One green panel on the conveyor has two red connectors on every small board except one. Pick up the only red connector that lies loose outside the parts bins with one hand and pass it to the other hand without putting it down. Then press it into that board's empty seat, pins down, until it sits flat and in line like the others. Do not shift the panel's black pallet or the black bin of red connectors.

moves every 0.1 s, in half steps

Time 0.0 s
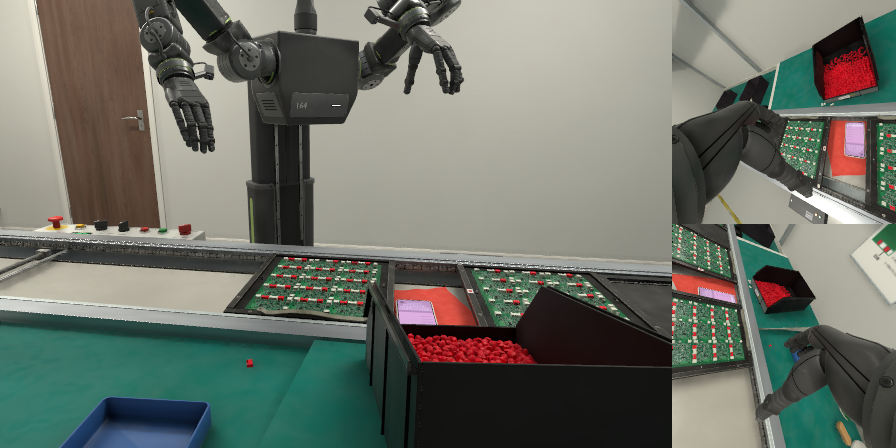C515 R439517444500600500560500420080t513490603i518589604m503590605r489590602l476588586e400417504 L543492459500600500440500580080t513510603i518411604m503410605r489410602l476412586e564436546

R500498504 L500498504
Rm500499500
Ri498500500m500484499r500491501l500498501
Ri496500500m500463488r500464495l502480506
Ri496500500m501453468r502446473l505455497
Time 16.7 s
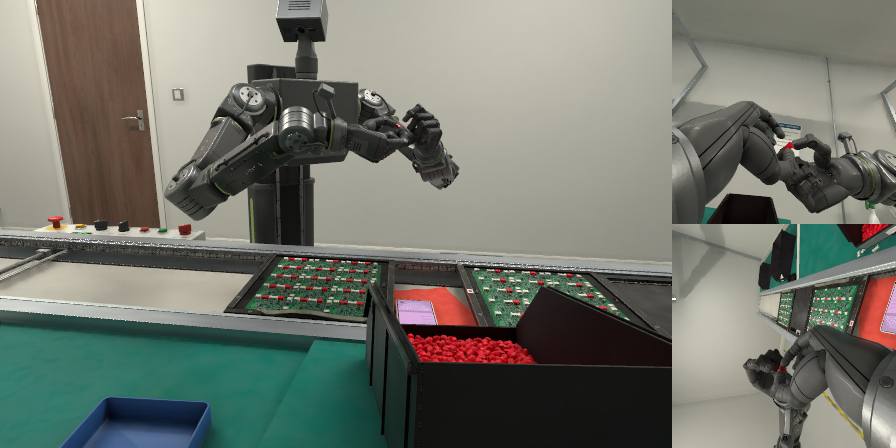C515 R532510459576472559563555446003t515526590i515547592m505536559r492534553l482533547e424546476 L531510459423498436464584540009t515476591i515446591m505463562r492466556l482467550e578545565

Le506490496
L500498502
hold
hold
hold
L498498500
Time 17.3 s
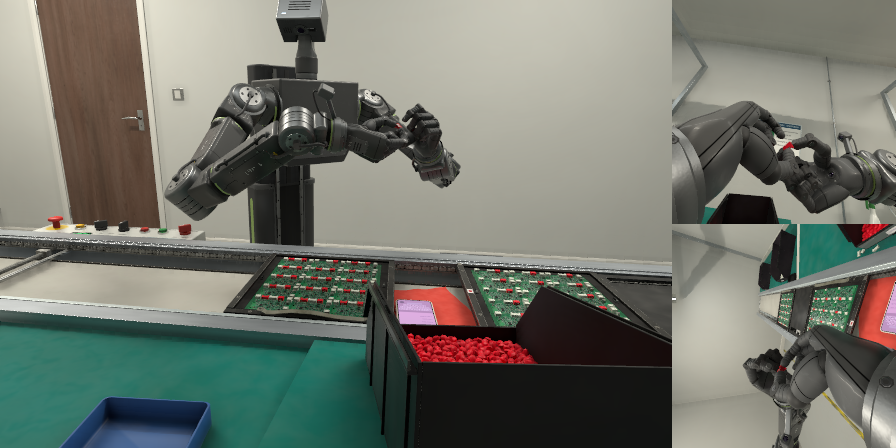C515 R532510459576472559563555446003t515526590i515547592m505536559r492534553l482533547e424546476 L531510459424498436464584540009t515476591i515446591m505463562r492466556l482467550e578544565

Lt500497500i500502501
L498498500t500495500i500504501
Li501505500
Li501506500
Lt500501500i501506500
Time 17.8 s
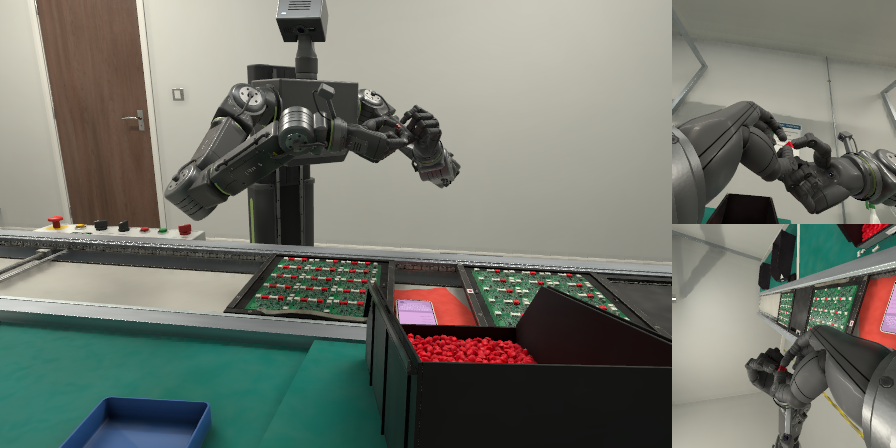C515 R532510459576472559563555446003t515526590i515547592m505536559r492534553l482533547e424546476 L531510458424498436464584540001t515471591i516451592m505464562r492466556l482467550e578544564

Lt500504500i500505500
Li500505499
L500500502t500498499i500502499m500500499r500500499
Li500501499m500500498r500500498l501500499
hold
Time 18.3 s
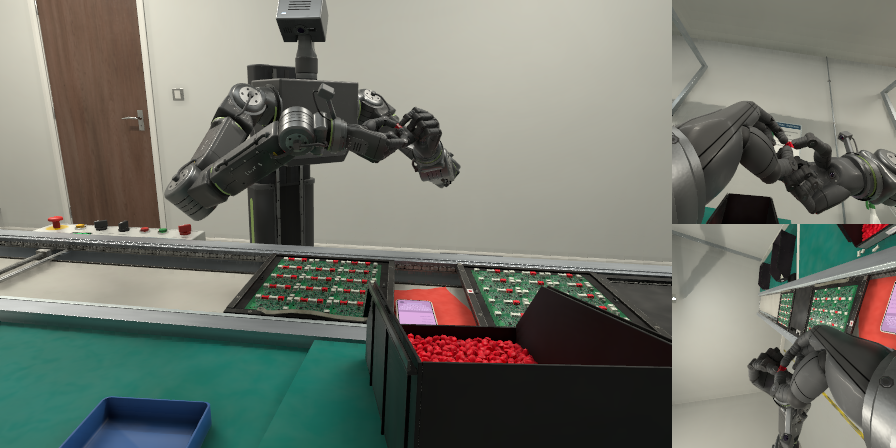C515 R532510459576472559563555446003t514526590i515547592m505536559r492534553l482533547e424546476 L531510458424498436464584540000t515472590i516455592m505464561r492466555l482467549e578544564

Lt500498499i500501499m500500498r500500498l500499498
hold
Lt500499500
hold
Lr500499499
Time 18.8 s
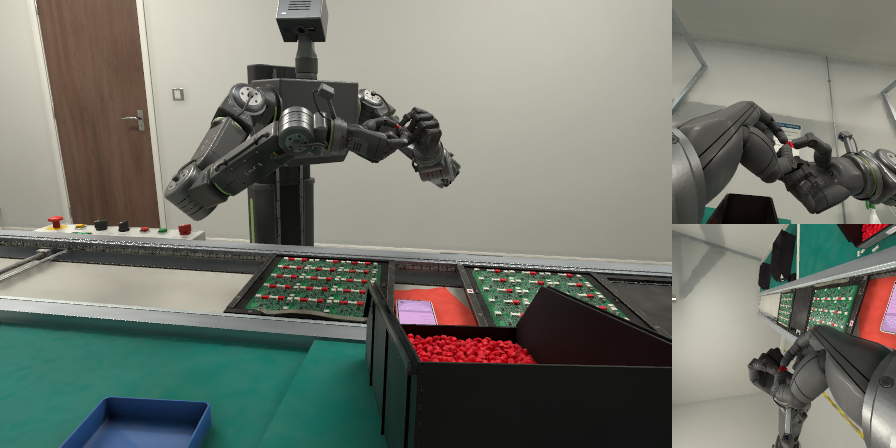C515 R532510459576472559563555446003t514526590i515547592m505536559r492534553l482533547e424546476 L531510458424498436464584540000t515470590i516455591m505464559r492466553l482466547e578544564

Lt500499500i500502500
hold
hold
Rt501502500m500500499r500500499
Rt500501500i500499500
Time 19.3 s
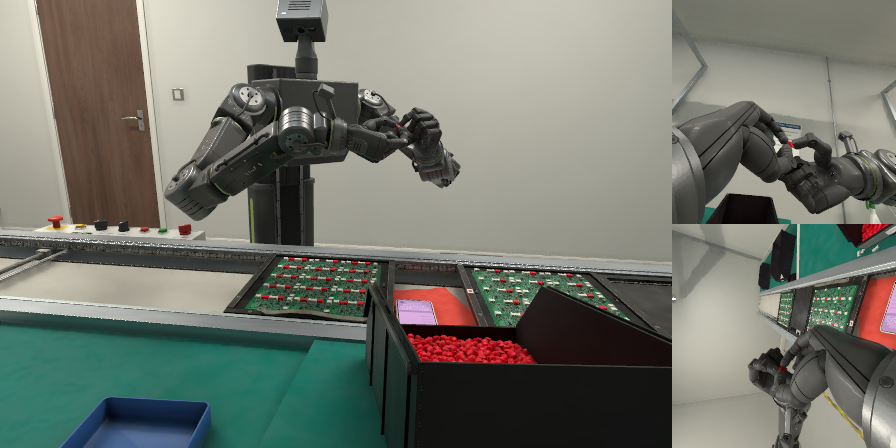C515 R532510459576472559563555446003t514526590i515547592m505537559r492534552l482533547e424546476 L531510458424498436464584540000t515470590i516456592m505464559r492465552l482466547e578544564

Rt500499500i500501500m500500501r500500501
Rt500498500i500502500m500500501r500500501
Rt500497500i500503500 Lt500499500
Rt500497500i500504500 Li500502499
Ri499506500m500500501r500500501l500500501
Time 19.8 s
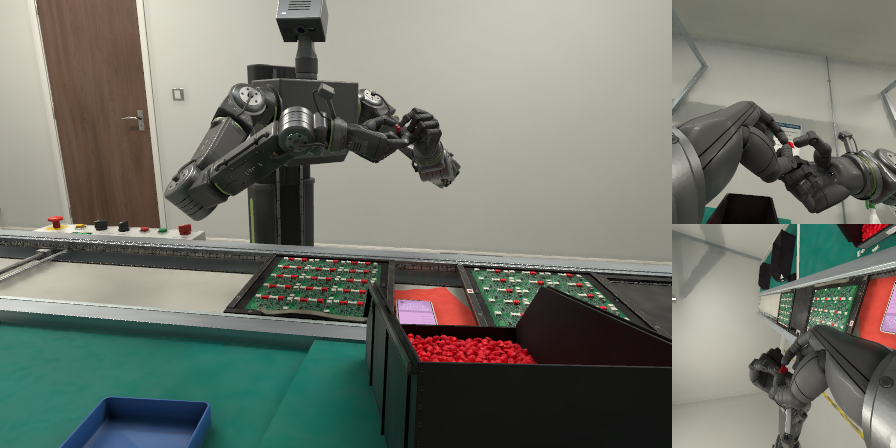C515 R532510459576472559563555446008t514523590i515551592m505536559r492534553l482533547e424546476 L531510458424498436464584540000t515470590i516456592m505464559r492465552l482466547e578544564

Rt500501500m500500502r500500502 Lt500498499
Rt500501500m500500502l500500501
R494500498m500500502l500500501
R488502493r500500501
R484504491l501500501
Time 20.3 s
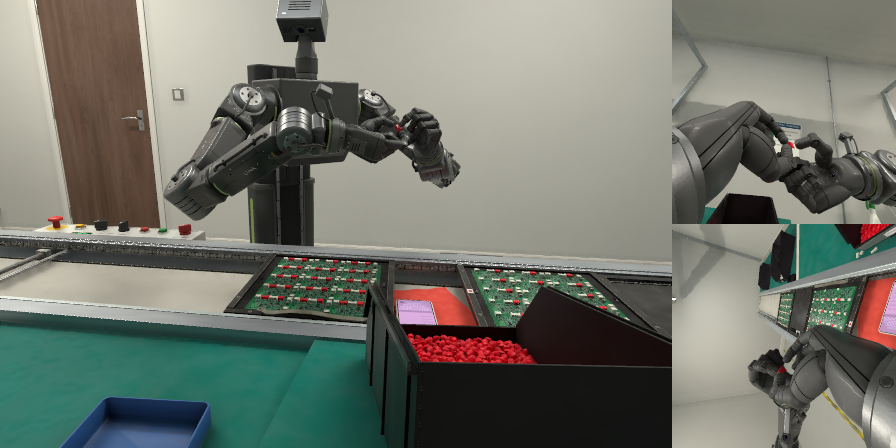C515 R531510458576472559563555446009t514524590i514555592m505536562r492534555l482533549e424546476 L531510458424498436464584540000t515470590i516456592m505464559r492465552l482466547e578544564

R482506489
R484506489
R486504491l500500501
hold
hold
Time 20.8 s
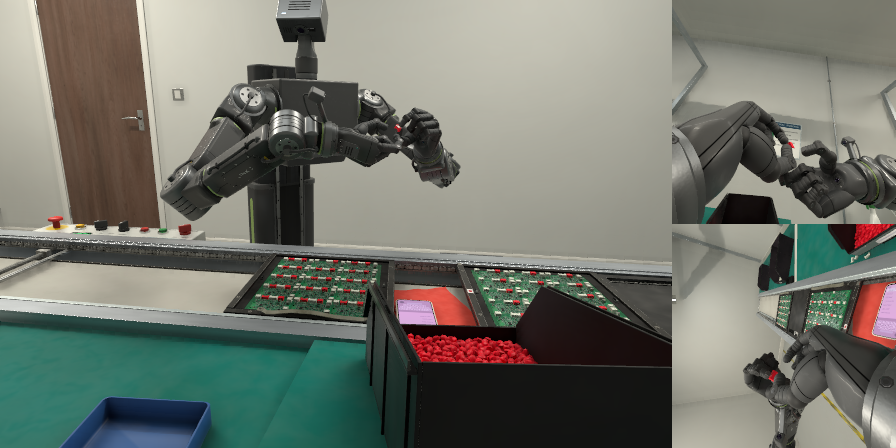C515 R528512456576472559563555446009t514524590i514555592m505536562r492534556l482533550e422547477 L531510458424498436464584540000t515470590i516456592m505464559r492465552l482466547e578544564

hold
R492500498496498504500 L503506512506500494500
R482502489490496508500 L507516522511500488500
R471504481481494513500 L504530534519498481500
R463504472473494517500 L498542540523498473500
R456500466471494521500 L486548539527498469500
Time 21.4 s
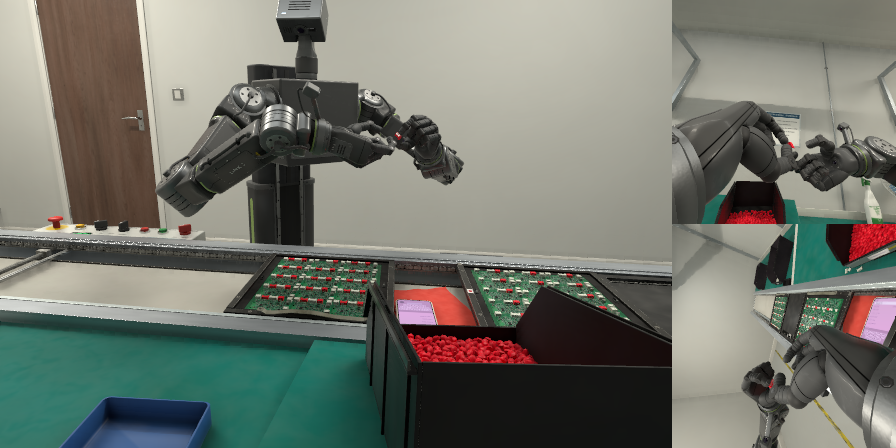C515 R524513453575483563561554442009t514524590i514555592m505536562r492534556l482533550e419543475 L531515463425512435472583548000t515470590i516456592m505464559r492465552l482466547e583542570

R452496464469492521500 L474552535528498467500
R446490461469492521500 L463552530530498467500
R444484459469492521500 L455552526530498467500
R440478457469492523500e479442479 L449552524530498467500e496506502
R440474455471492523500e475428479 L447552522528498467500e488512493
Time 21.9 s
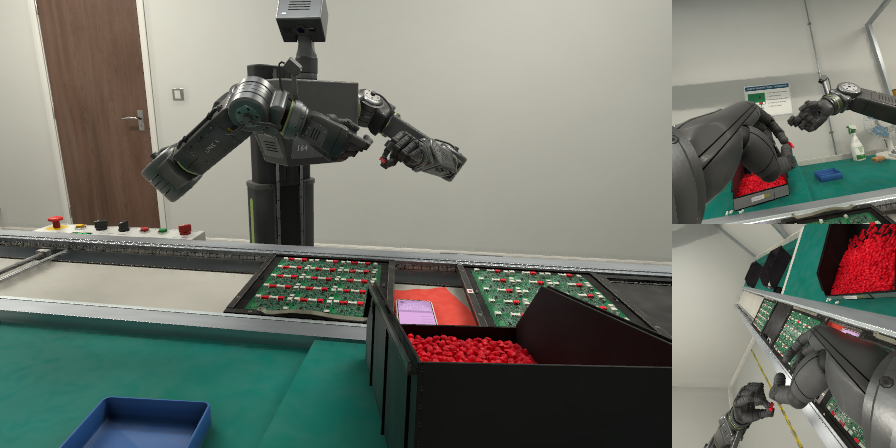C515 R512512444572510569556549434009t514524590i514555592m505536562r492534556l482533550e415534471 L524528469433543440490575565000t515470590i516456592m505464559r492465552l482466547e585542575

R438472455471492521500e471420481 L445552521528498467500e487512485
R436470455469492521500e471420485 L445552521530498467500e487506477
R434468455469492521500e477424487 L445554519530496467500e483504471
R434468455469492523500e482428491 L443554519530496467500
R436468455469492523500e490434492 L443554519530496467500
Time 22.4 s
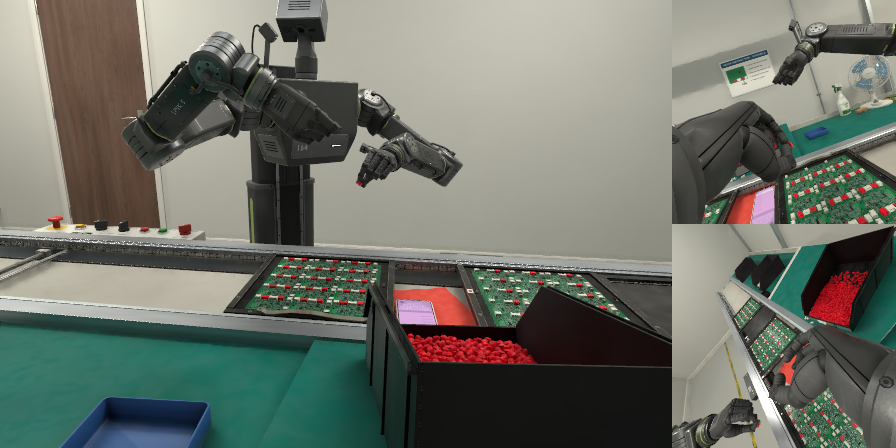C515 R497507433564537568554542427009t514524590i514555592m505536562r492534556l482533550e409517468 L512541473448570451505560580000t515470590i516456592m505464559r492465552l482466547e581544570

R438468455471492521500e488430495 L445556517530498467500
R446470461473494519500e486432499 L447556518530498467500
R453476470477496515500e486438501 L449558516530498467500
R465482478483496511500e490452504 L451562516530498467500e467486444
R477488487490498508500e494466502 L453564514528498467500e467482442
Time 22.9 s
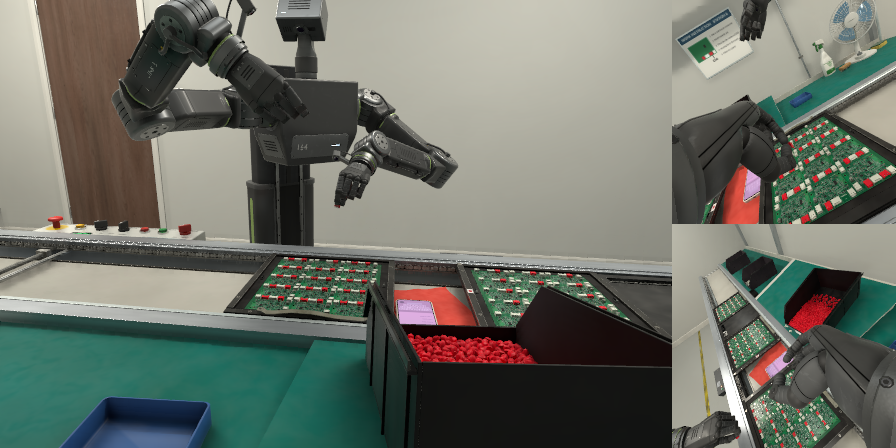C515 R486502424555557562552535422009t514524590i514555592m505536562r492534556l482533550e406503468 L501555477469590468516538591000t515470590i516456592m505464559r492465552l482466547e575543559

R488492493e498480502 L459570512528496467500e463486442
L466574508527496469500e458486446
L476574507527496471500e464476448
R500498504498500500500 L484572505525498473500e472462449
L492564502521498477500e478466457
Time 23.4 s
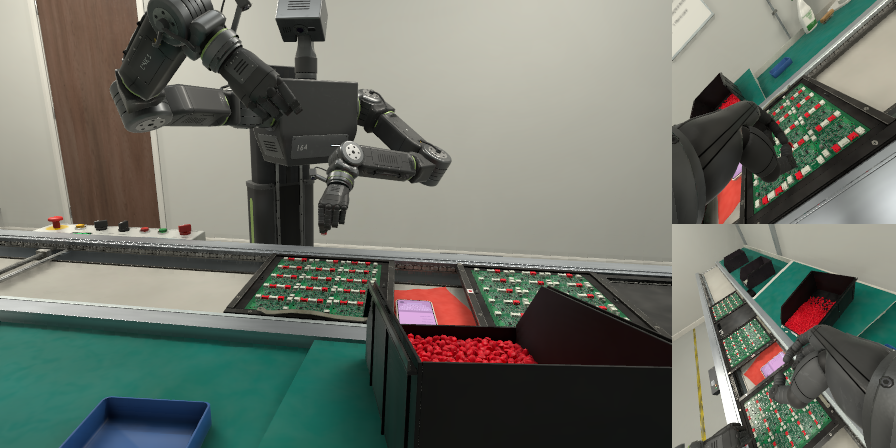C515 R484501423553559561552534421009t514524590i514555592m505536562r492534556l482533550e405500468 L494572479491599488519514597000t515470590i516456592m505464559r492465552l482466547e567539548

L498554500515498481500e480470465
L500540502513498487500e483476473
L500530502508500490500e487480479
L500518502506500494500e489488485
L500512502
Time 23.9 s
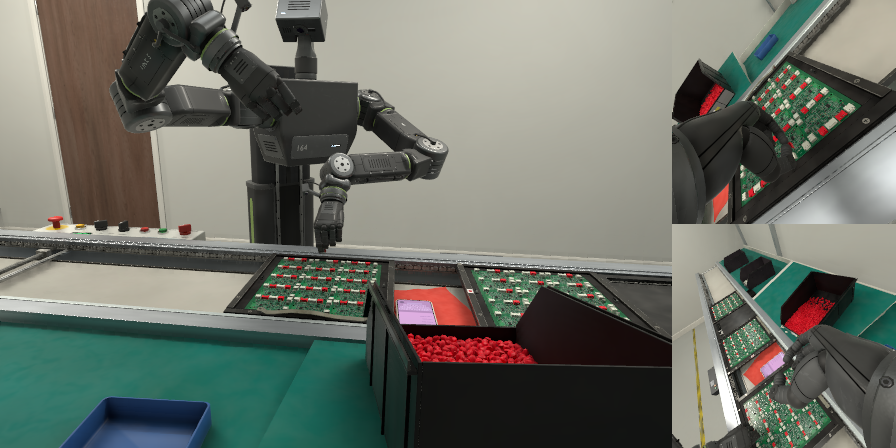C515 R484501423553559560552533421009t514524590i514555592m505536562r492534556l482533550e405500468 L494581479502600497519503598000t515470590i516456592m505464559r492465552l482466547e564534542

hold
hold
hold
L500506502498502500500
L498514502496506500500
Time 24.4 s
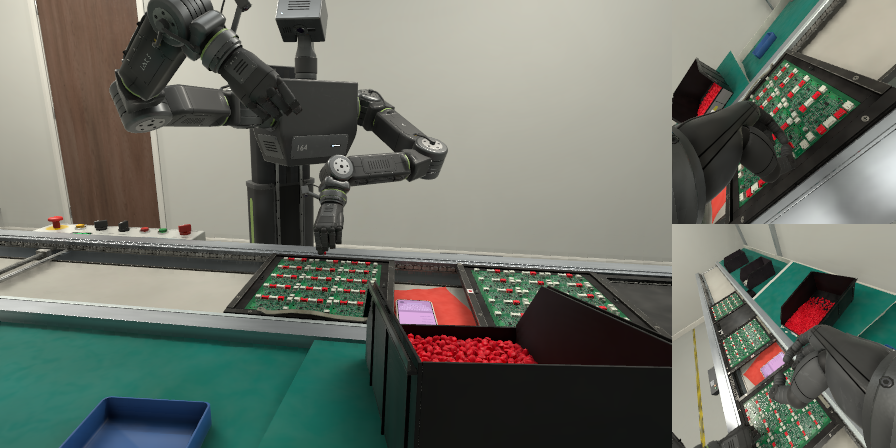C515 R484501423553559560552533421009t514524590i514555592m505536562r492534556l482533550e405500468 L494583479502600497520502598000t515470590i516456592m505464559r492465552l482466547e563534542

L498520502496508500500
L498520502496508500500
L500514502
L500510504
hold
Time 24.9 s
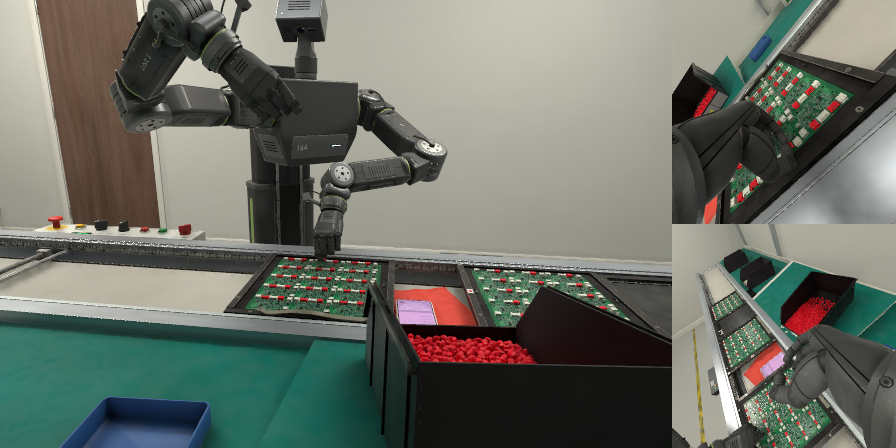C515 R484501423553559560552533421009t514524590i514555592m505536562r492534556l482533550e405500468 L494586479503600495524504597000t515470590i516456592m505464559r492465552l482466547e564536543

L500504502
hold
L500504502
hold
hold
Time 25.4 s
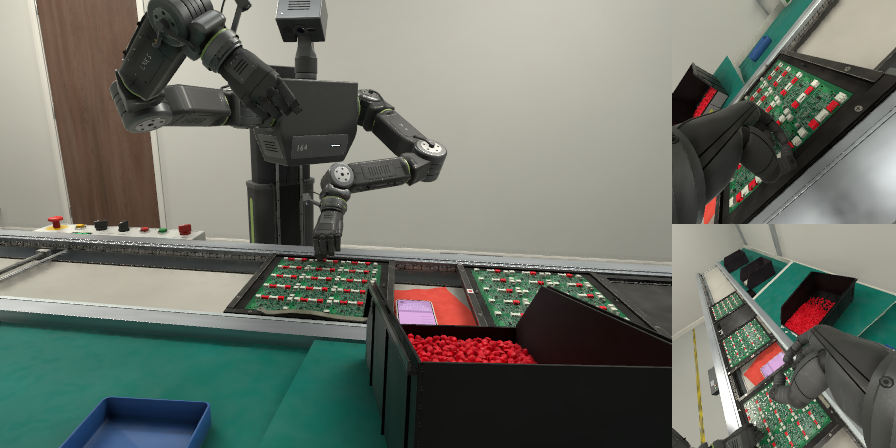C515 R484501423553559560552533421009t514524590i514555592m505536562r492534556l482533550e405500468 L494587479502600495524504597000t515470590i516457591m505464559r492465552l482466547e563536543

L502504502
hold
hold
hold
L500502502
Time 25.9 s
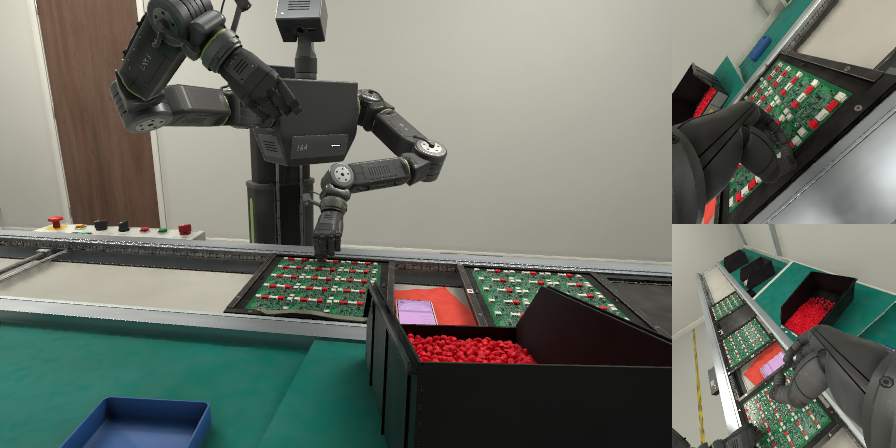C515 R484501423553559560552533421009t514524590i514555592m505536562r492534556l482533550e405500468 L494587479502600495524504597000t515470590i516457591m505464559r492465552l482466547e564536543

hold
hold
hold
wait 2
L502500502
L502500504
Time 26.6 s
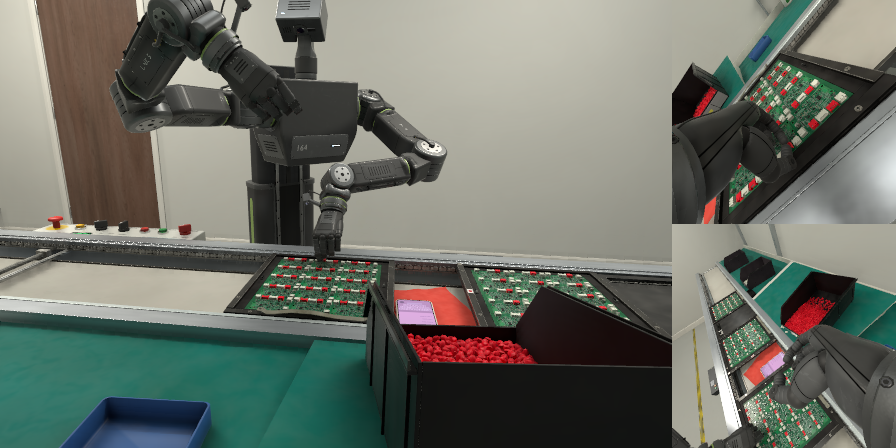C515 R484501423553559560552533421009t514524590i514555592m505536562r492534556l482533550e405500468 L494587479502600495524504597000t515470590i516456591m505464559r492465552l482466547e564536543

hold
hold
hold
hold
hold
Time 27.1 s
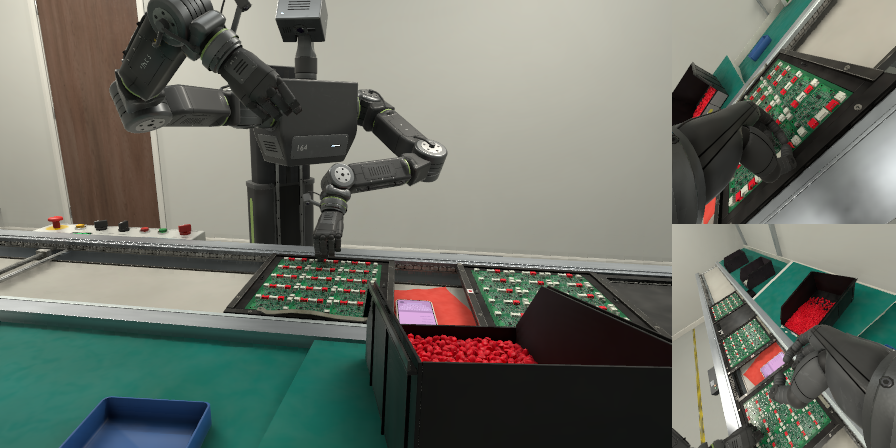C515 R484501423553559560552533421009t514524590i514555592m505536562r492534556l482533550e405500468 L494587479503600495524504597000t515470590i516456591m505464559r492465552l482466547e564536543

hold
hold
L500500502
hold
L500502502
hold
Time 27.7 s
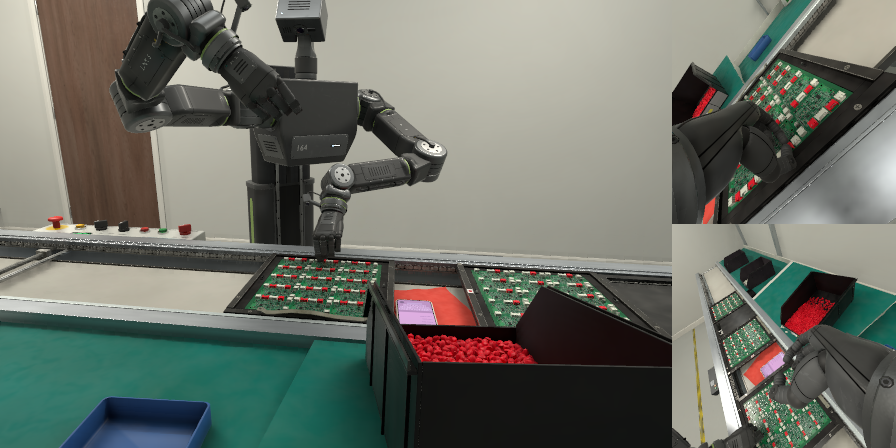C515 R484501423553559560552533421009t514524590i514555592m505536562r492534556l482533550e405500468 L494587479502600495524504597000t515470590i516456592m505464559r492465552l482466547e564536543

L500502502
hold
L500502504
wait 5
Lt500499500
L502500502t500499500i500501500
Lt500501500i500499500
Lt500502500i500498500
Lt500503500i500497500
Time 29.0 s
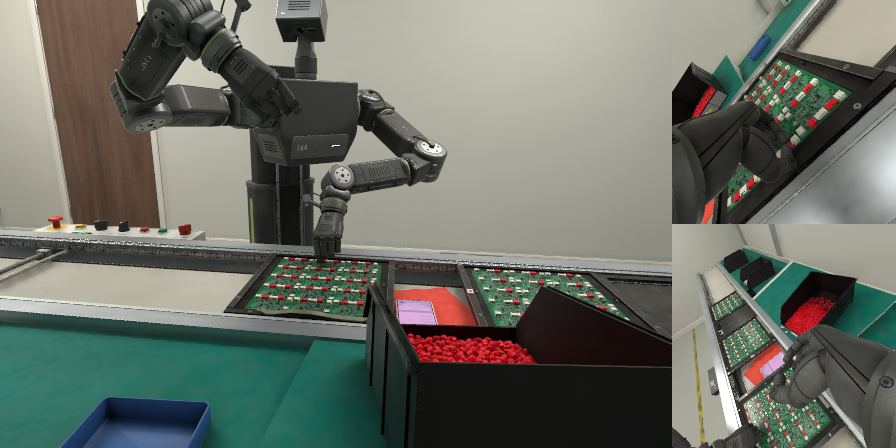C515 R484501423553559560552533421009t514524590i514555592m505536562r492534556l482533550e405500468 L494588479502600495524504597000t515470589i516455591m505464559r492465552l482466547e564536543

Lt500504500i500497500
Lt500507501i499493500r500500501
Lt500507501i499493500m500500502l500500501
Lt500506501r500500502
Lt499505501l500500501
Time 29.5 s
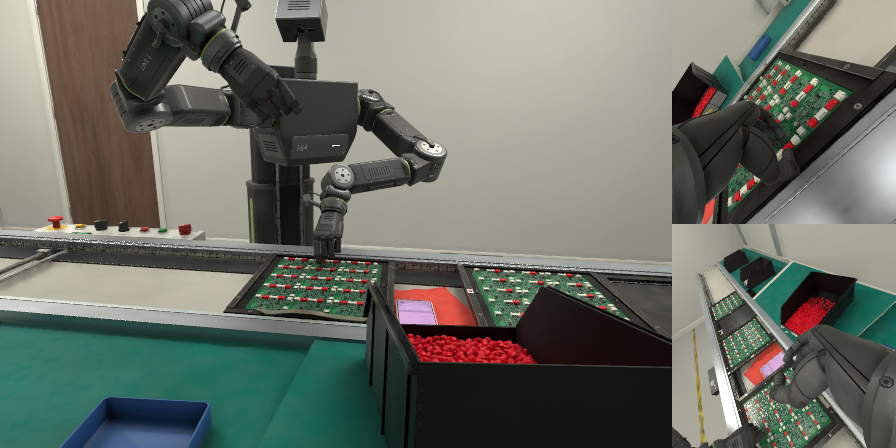C515 R484501423553559560552533421009t514524590i514555592m505536562r492534556l482533550e405500468 L494587479503600495524504597009t515477589i515447591m505464561r492465554l482466548e564536543

L500500504t500504502m500500502l500500501
Lr500501501
L502498506t500503501
L502496506t500503501l501501501
L502490506
L500478506498500500500t500502502
L500464506t500499501
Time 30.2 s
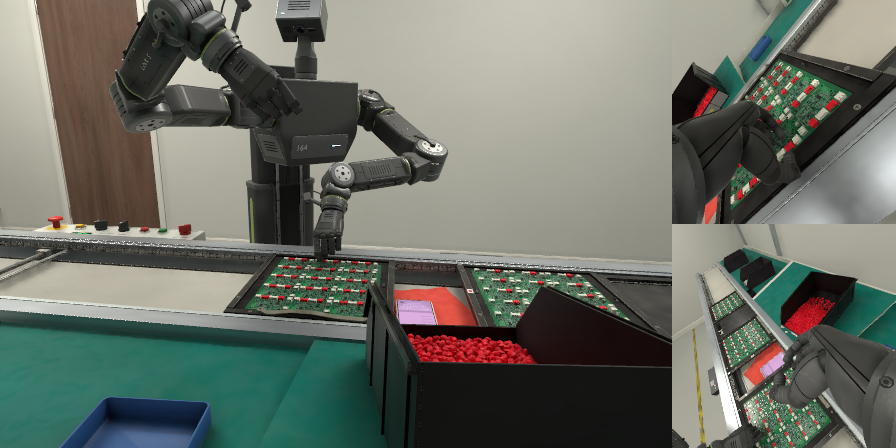C515 R484501423553559560552533421009t514524590i514555592m505536562r492534556l482533550e405500468 L494586479502600495524504597012t514480591i515446591m505464562r492466555l482467550e564535543

L502446508t500496499
L503432512t500495499
L505424522e521444489
L507428530e527424487
L508438534e525418487
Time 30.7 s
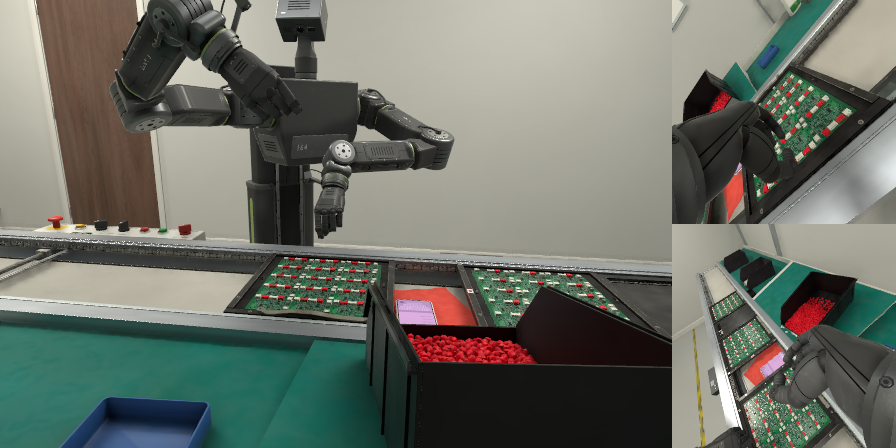C515 R484501423553559560552533421009t514524590i514555592m505536562r492534556l482533550e405500469 L495572482503600494524505597007t514475590i515446591m505464562r492466555l482467550e568526541

L509450532e520424491
L505464526e512438493
L503476518e508458496
Le500478496
L502494506
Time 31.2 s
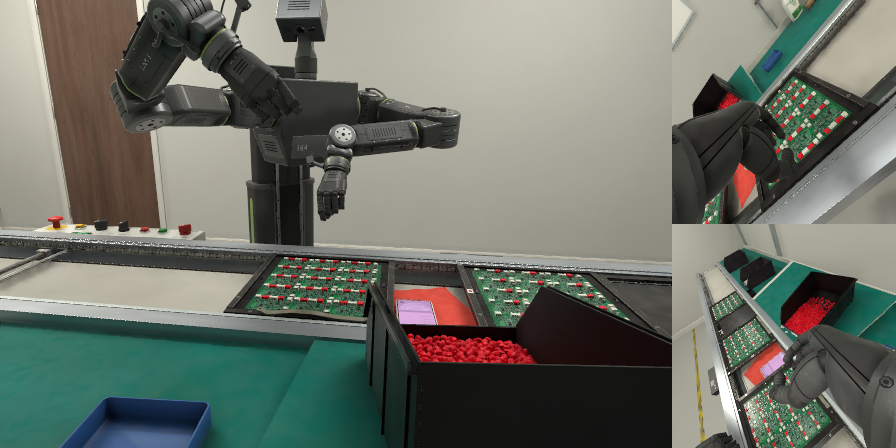C515 R484501423553559560552533421009t514524590i514555592m505536562r492534556l482533550e405500468 L496564487503600494524505597007t514475590i515446591m505464562r492466555l482467550e571514540

hold
hold
hold
hold
hold
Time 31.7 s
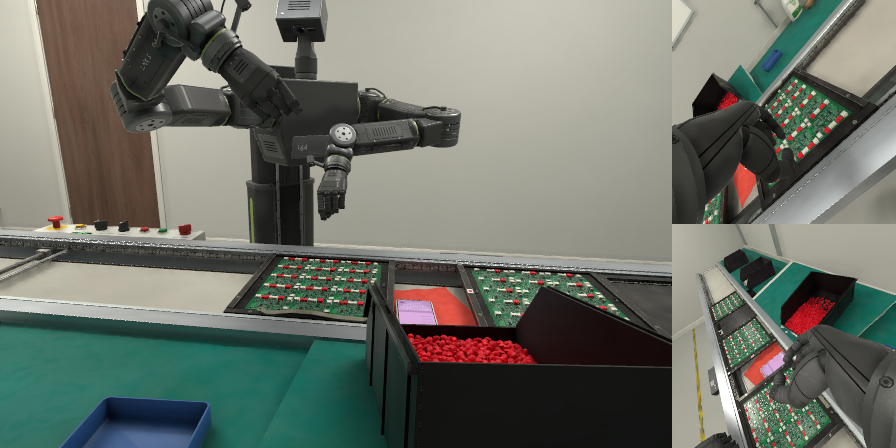C515 R484501423553559560552533421009t514524590i514555592m505536562r492534556l482533550e405500468 L496564487503600494524505597007t514475590i515446591m505464562r492466555l482467550e572513540

hold
hold
hold
hold
hold
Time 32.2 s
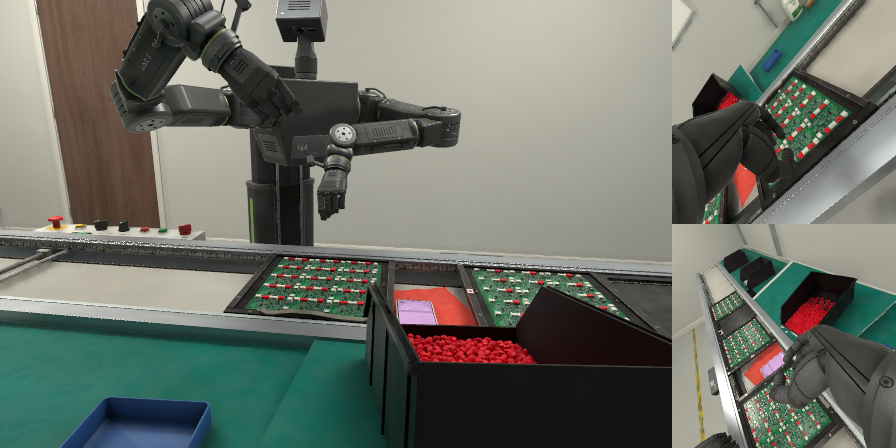C515 R484501423553559560552533421009t514524590i514555592m505536562r492534556l482533550e405500468 L496564487503600494524505597007t514475590i515446591m505464562r492466555l482467550e572513540

done
